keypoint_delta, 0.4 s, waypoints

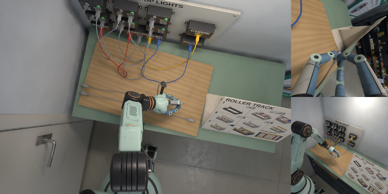R 179 1004 47, 86 51 0, 30 -49 -82, 5, tips 0 -14 146, 3 2 141, -11 9 146. Base. Camera 2015, 2 100 8, 100 -2 0

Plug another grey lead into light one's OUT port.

R437429509486489569494491586t500515492i497499499m513480488 B500500500
